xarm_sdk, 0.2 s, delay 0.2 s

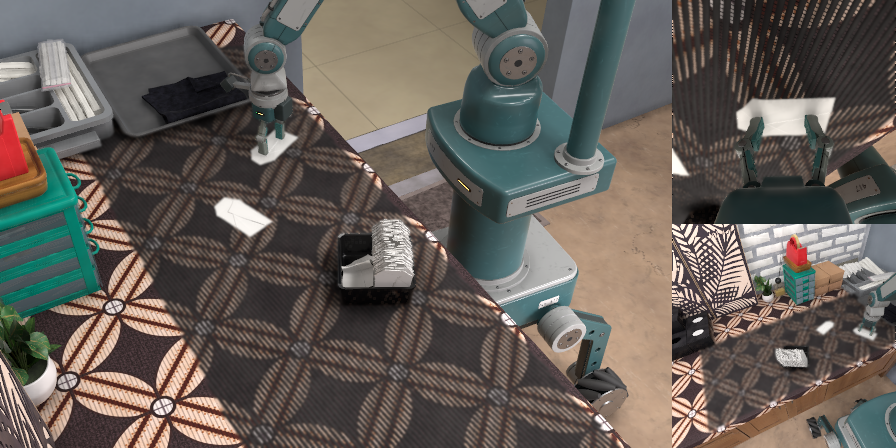R 439 -125 12, 0 0 -100, -80 -59 0, 45. Base. Camera 816 1067 955, -29 -67 -68, -92 40 0
arm.set_servo_cartesian([439.1, -125.1, 12.4, 180.0, 0.1, -53.6])
arm.set_gripper_position(550)
base.move(0.0, 0.0, 0.0)

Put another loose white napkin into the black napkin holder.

arm.set_servo_cartesian([438.4, -125.4, 7.5, 179.9, 0.1, -53.2])
arm.set_gripper_position(519)
base.move(0.0, 0.1, 0.0)
